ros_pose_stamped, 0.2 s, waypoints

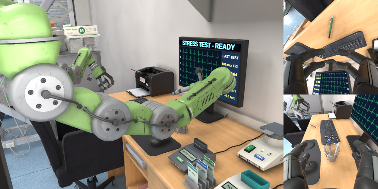R 693 128 218, 8 88 -47, 100 -8 0, 122, tips 18 -69 146, 18 69 147, -18 69 147, -18 -69 147. L 486 660 165, 46 -35 -82, 60 80 0, 28, tips 18 22 131, 18 -21 131, -18 -21 131, -18 21 131. Camera 87 -686 544, 40 87 -30, 90 -43 -5
right_pose: {position: {x: 0.6933, y: 0.1275, z: 0.2178}, orientation: {x: -0.630, y: -0.580, z: -0.381, w: 0.348}}
right_gripper: {position: 0.1216}
right_thumb: {thumb_x: 0.0184, thumb_y: -0.0687, thumb_z: 0.1463}
right_index: {index_x: 0.0184, index_y: 0.0689, index_z: 0.1468}
right_middle: {middle_x: -0.0184, middle_y: 0.0689, middle_z: 0.1468}
right_ring: {ring_x: -0.0184, ring_y: -0.0689, ring_z: 0.1468}
left_pose: {position: {x: 0.4858, y: 0.6598, z: 0.1649}, orientation: {x: 0.304, y: 0.904, z: -0.097, w: 0.285}}
left_gripper: {position: 0.0276}
left_thumb: {thumb_x: 0.0184, thumb_y: 0.0222, thumb_z: 0.1311}
left_index: {index_x: 0.0184, index_y: -0.0214, index_z: 0.1308}
left_middle: {middle_x: -0.0184, middle_y: -0.0215, middle_z: 0.1308}
left_ring: {ring_x: -0.0184, ring_y: 0.0215, ring_z: 0.1308}

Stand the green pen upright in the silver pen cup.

right_pose: {position: {x: 0.6934, y: 0.1270, z: 0.1875}, orientation: {x: -0.630, y: -0.580, z: -0.381, w: 0.348}}
right_gripper: {position: 0.1217}
right_thumb: {thumb_x: 0.0184, thumb_y: -0.0688, thumb_z: 0.1463}
right_index: {index_x: 0.0184, index_y: 0.0692, index_z: 0.1468}
right_middle: {middle_x: -0.0184, middle_y: 0.0692, middle_z: 0.1468}
right_ring: {ring_x: -0.0184, ring_y: -0.0691, ring_z: 0.1468}
left_pose: {position: {x: 0.4859, y: 0.6594, z: 0.1350}, orientation: {x: 0.304, y: 0.904, z: -0.097, w: 0.285}}
left_gripper: {position: 0.0281}
left_thumb: {thumb_x: 0.0184, thumb_y: 0.0221, thumb_z: 0.1311}
left_index: {index_x: 0.0184, index_y: -0.0222, index_z: 0.1309}
left_middle: {middle_x: -0.0184, middle_y: -0.0222, middle_z: 0.1309}
left_ring: {ring_x: -0.0184, ring_y: 0.0222, ring_z: 0.1309}
